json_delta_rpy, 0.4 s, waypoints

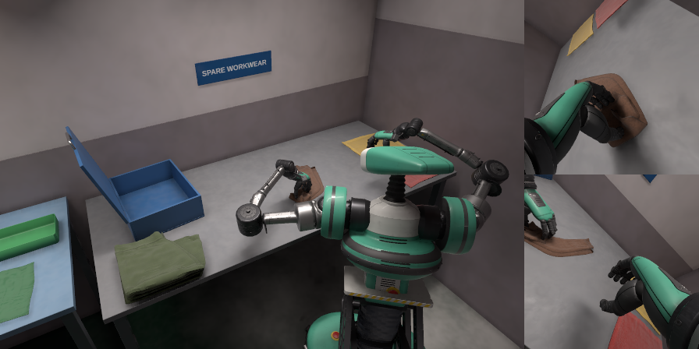R 553 37 203, 12 17 -98, 57 79 21, 48, tips 15 15 125, 21 79 126, 4 78 126, -13 79 121, -27 81 109. L 424 357 24, 2 3 -100, -80 60 0, 56, tips 15 -11 124, 21 -82 126, 4 -82 125, -12 -82 122, -28 -85 109. Base. Camera -898 207 1003, 81 21 -55, 22 -97 -4

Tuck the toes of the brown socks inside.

{"right": {"position": {"x": 0.1, "y": 0.0, "z": 0.0}, "thumb": {"thumb_x": -0.1, "thumb_y": -0.3, "thumb_z": 0.1}, "middle": {"middle_x": 0.0, "middle_y": -0.1, "middle_z": 0.0}, "ring": {"ring_x": -0.2, "ring_y": 0.3, "ring_z": -0.2}, "little": {"little_x": 0.1, "little_y": 0.2, "little_z": 0.0}}, "left": {"position": {"x": -32.0, "y": 24.4, "z": -0.4}, "rotation": {"roll": -1.2, "pitch": -2.3, "yaw": 0.2}, "thumb": {"thumb_x": 0.1, "thumb_y": 0.2, "thumb_z": 0.0}, "middle": {"middle_x": 0.0, "middle_y": -0.1, "middle_z": 0.0}, "ring": {"ring_x": 0.0, "ring_y": -0.2, "ring_z": 0.0}, "little": {"little_x": 0.1, "little_y": -0.2, "little_z": 0.0}}, "base": {"forward": 0.0, "left": -0.1, "turn_left": 0.0}}
